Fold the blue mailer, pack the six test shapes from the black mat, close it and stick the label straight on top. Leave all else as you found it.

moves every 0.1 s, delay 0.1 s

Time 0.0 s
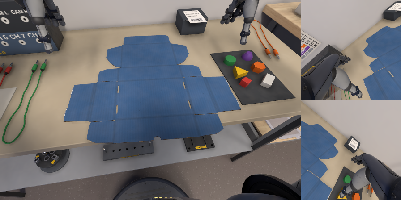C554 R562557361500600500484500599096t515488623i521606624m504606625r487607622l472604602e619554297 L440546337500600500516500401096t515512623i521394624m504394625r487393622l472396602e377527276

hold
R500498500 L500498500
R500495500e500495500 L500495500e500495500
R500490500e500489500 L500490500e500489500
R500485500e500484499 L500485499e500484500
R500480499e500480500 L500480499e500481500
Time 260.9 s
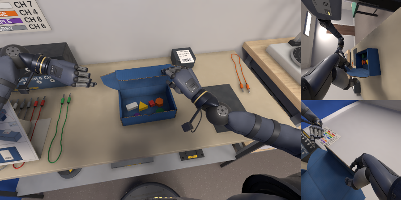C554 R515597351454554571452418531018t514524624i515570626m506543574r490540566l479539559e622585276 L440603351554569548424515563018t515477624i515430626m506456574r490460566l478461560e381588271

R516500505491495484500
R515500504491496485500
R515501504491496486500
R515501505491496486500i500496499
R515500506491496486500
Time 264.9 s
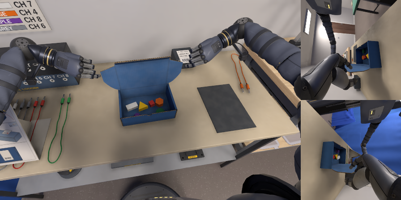C554 R541603378434569529448486416017t515524624i515570626m506543574r490540566l479539559e602566312 L441603361553569549423515562018t515477624i515430626m506456574r490460566l478461560e388586280

hold
hold
R493503505497500500500t501505500i500494500 L505503506497500499500t500494500i500507500
R485506509495499499500 L510506511495499499500
R482509506496499499500t500505500i500494500 L514508510496499500500i500507500
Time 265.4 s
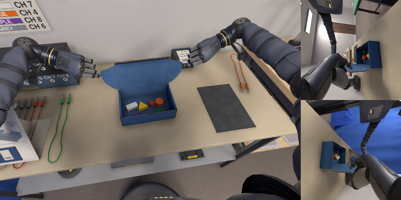C554 R538604380434571526448483416012t515527624i515566626m506543574r490540566l479539559e598567316 L443605364553571546423518561012t515473624i515435626m506456574r490460566l478461560e390586284

R483509500t500504500i500494500 L515508506t500495500i501507500e506501506
R486506497t500504500i501494500 L514506501500500500500t500496500i500502500e504502503
R490503496i501493500 L512503500t500496500e504502502
R495502498t500504500i501493500 L506502500t500495500
Rt499504500i500494500 Lt500495500
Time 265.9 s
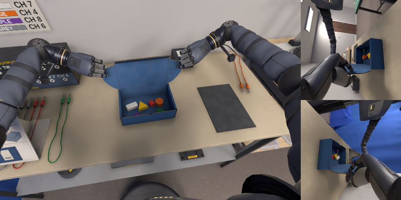C554 R531607379434571525448482416003t515533624i516558626m506543574r490540566l479539559e595568316 L449607365553571546423519561004t515467624i515439626m506456574r490460566l478461560e393587286

Ri500494499 Lt500495500
Rt500501500i500496499 L500500500t500495500
Rt502516495i503482493m500500499r500500499l500500499 Lt500495500
Rt505531486i507469483m500500497r500500497l500500497 Lt500499499i501503499
Rt506535482i508466479l501500497 Lt501485494i503518494m500500499r500500499l501500499
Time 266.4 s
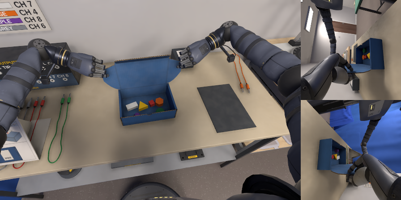C554 R531607379434571525449482416000t514537624i517551625m506543573r490540565l479539558e595568316 L449608365553571546423519561000t515461625i515439626m506456574r490460566l478461560e393587285

Rt505527487i505475486m500500497r500500497 Lt504471485i506532484m500500497r500500497l501500497
Rt505520492i504481491m500500497r500500497l501501498 Lt506462477i508538477
Rt504518493i503483492m500500497l500500498 Lm500500497r500500497
Ri503483493m500500497r500500497l500500498 Lt508464478i507534479m500500497r500500497l501499497
Rt505518493m500500497r500500497l500500498 Lm500500497
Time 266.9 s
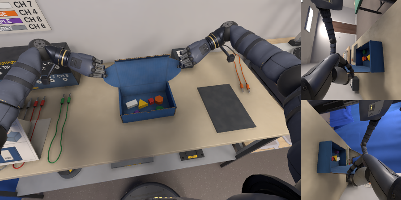C554 R531607379434571525449482416000t514538623i517551625m506543568r490540561l479539555e595568316 L449608365553571545423519561000t513457623i517445624m506456570r490460562l479461556e393587285

Rm500500497l500501498 Lm500500497r500500497
R500500497500501501500 L500499497501499499500t509465478m500500497r500499497l500500498
R501500491500502503500t505518493m500500497r500501498l500501498 L501500491501498497500
R502500487499503505500t505520492i503481491m500501498 L502500487500497496500i507533479m500500497r500499497l500500498
R502500487496504505500t506524489i504477488m500501498l500501499 L503499487498496494500
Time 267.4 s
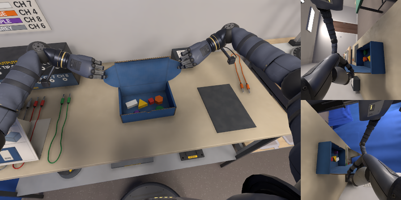C554 R531607376432569526447479418000t514537623i517550625m506544564r490541557l479541552e600570313 L450608362555569547422522559000t513457622i517446624m506456566r490459558l479460553e391589281

R500500489493505505500t507528487i505473485m500501499r499501499l500501499e509511490 L504499490496495492500t510465478m500500497r500499498l500499498
R498501490493504506500t508532484i506471482m500501499e506514490 L505501492495495492500
R497501490493505507500t509536480i507468479r499502499e506516490 L506501492495495491500
R495500490492506508500t510539477i507467477e506517488 L508501492496494490500t511465478m500499499r499498499l500499499
R494500489492506508500t511540476i507469478e506517486 L509500491496494490500
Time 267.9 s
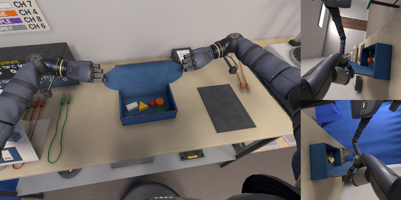C554 R531607371427564524443462427000t512537623i518547624m506545563r490542556l478542551e604577306 L452608357561564547422538549000t513457622i517447624m507456563r490458556l478459551e389595274

R492500489493506509500t512540476i507469479e505518486 L511500492496494490500
R491501489493507509500t512539477e505520483 L512500493497492490500
R490502489494510508500e508520480 L513501493498490491500
R489501489496512507500e509520477 L514500494499489491500t510467480
R487500490497512507500e507520477 L516500494499488491500
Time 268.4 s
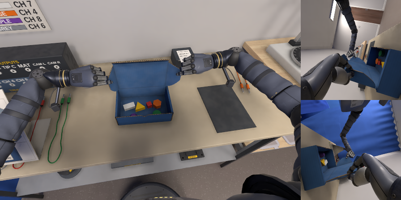C554 R528607365423557530438446443000t511539623i518548624m506545563r490543556l478542551e609587296 L457608354562556555422553533000t514456622i517445624m507455563r490457556l478458551e388603264

R485500491497513506500t513537478e506519476 L518499495499487493500
R484501492498516504500e508514476 L518500497499485495500
R484501493498516502500 L518500498499484497500
R483501494498515501500t514537478i508467478 L518500498498486497500
R485500496498511502500 L516499500499490497500
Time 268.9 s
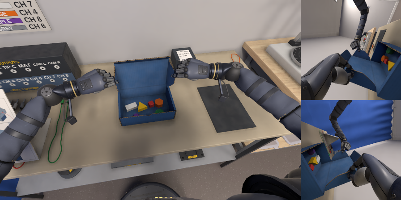C554 R522607363433555550426442465000t511539622i517549624m506545563r490543556l478542551e614591285 L463608354546555570419559507000t513456622i517445624m507455563r490457556l478458551e386606255

R490500497499504502500
Lt512466479
hold
Rt516538478i508468479
Rt510523490i504481490 Lt507480491i503521490
Rt501502499i500498499 L506499499t501498499i500502499
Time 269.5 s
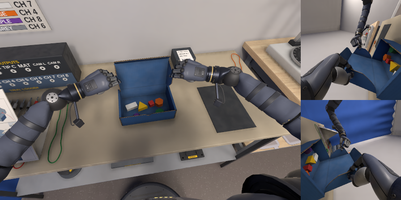C554 R521607363436555553425441470000t511538622i517549624m506545563r490543556l478542551e615591283 L464608354543555572419559503000t513457622i517445624m507455563r490457556l478458551e386605254

Rt500499500i500501500 Lt500501500i500499500
Rt501498500i500502500 Lt500502500i499498500
Rt502498500i500503500 Lt501502500i499497500
Rt503494500i499510500m500500502r500499502l500499501 Lt502508500i499493500m500500502r500501502l500501501
Rt505484501i498521500m500499505r500500504l500499504 Lt503519501i498482500m500501505r500502504l500501504
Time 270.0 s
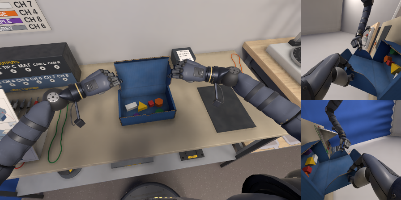C554 R519607362434554552426440469001t510533623i517553624m506545563r490543556l478542551e614592284 L466608353545554571420560504000t512462622i517440625m507455563r490457556l478458551e387606254

Rt506474501i498526501m500497506r500499504l500499503 Lt504530501i499478501m500503506r501503505l501502506
Rt507473500i499521501m500499504r500498506l501498505 Lt504529500i499484500m500501506r500501506l501500504
Rt506479499m500500506r500498505l500500503 Lt504523499i500493500m500500506l501500502
Rm500501506r500499505l500500503 Lt501506500m500499506r500500504l500500502
Rt504496500m500500505r500500502l500500502 Lt499494501m499499506r500500502
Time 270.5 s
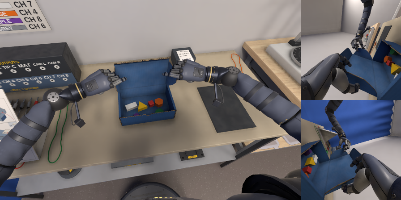C554 R519607362434554552426440468047t517500623i515580625m506544572r490540564l478540557e614592284 L466608353545554571420560505044t517498623i515420625m507457572r490459563l478460556e387606254

Rt504501501r500500502l501500502 Lt498490501r500500502
Rt503505501 Lt499492501r500500502l500500502
Rt502507501l501500501 Lt499496500m500500502
Rt500508500
Rt499509500l500499501 Ll501501501
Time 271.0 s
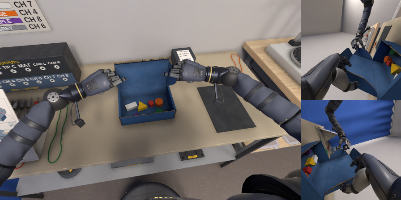C554 R519607362434554552426440468044t520503624i515580625m506543574r490540566l479540559e614592284 L466608353545554571420560505034t515487624i515420625m506456575r490460566l478460559e387606254

Rt498509500
Rt497509500
Rt497508500
R505497499498499500500t497507500 L496497498498500499500m501500500
R515489497494498501500t497506500 L487489492494501497500e487489495
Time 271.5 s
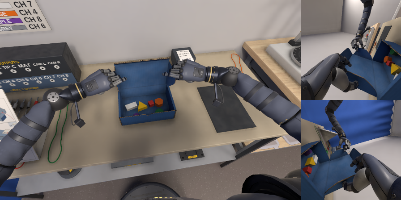C554 R520607362434555551427440469035t516512624i515580625m506543574r490540566l478539559e614592283 L465607353545555570421561504033t515487624i515420625m506456576r490460566l479461560e387606254

R521483497490499502500t498504500e509490495 L481484489491502495500e482484494
R518483499487501501500t499502500e508490497 L482482493489500494500m500500499
R512485504485503501500t500500501e506487503 L486484500487497494500
R508486510484505501500t501498501 L490486507485495494500
R505488513482506500500t501496501 L492488511483494494500
